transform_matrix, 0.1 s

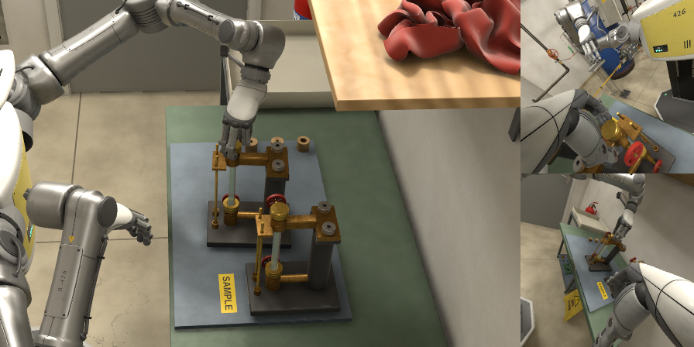R 314 -260 297, 0 0 -100, 79 61 0, 104, tips 9 -10 133, 25 112 135, 7 113 135, -11 113 131. L 587 45 278, 1 0 -100, 46 89 0, 48, tips 14 -21 134, 26 -85 135, 8 -85 136, -11 -44 71. Base. Camera 385 -1311 1472, 14 72 -68, 99 -14 5
right matrix: -0.607 0.794 -0.003 0.314 0.794 0.607 -0.001 -0.260 0.001 -0.002 -1.000 0.297; gripper: 0.104; thumb: 0.009 -0.010 0.133; index: 0.025 0.112 0.135; middle: 0.007 0.113 0.135; ring: -0.011 0.113 0.131
left matrix: -0.886 0.464 0.008 0.587 0.464 0.886 0.000 0.045 -0.007 0.003 -1.000 0.278; gripper: 0.048; thumb: 0.014 -0.021 0.134; index: 0.026 -0.085 0.135; middle: 0.008 -0.085 0.136; ring: -0.011 -0.044 0.071
base: 0.000 0.000 0.000

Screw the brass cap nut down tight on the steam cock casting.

right matrix: -0.607 0.794 -0.001 0.313 0.794 0.607 -0.001 -0.260 0.000 -0.001 -1.000 0.298
left matrix: -0.885 0.465 0.008 0.586 0.465 0.885 0.001 0.044 -0.007 0.004 -1.000 0.279; gripper: 0.045; index: 0.026 -0.082 0.135; middle: 0.007 -0.081 0.135; ring: -0.011 -0.044 0.070
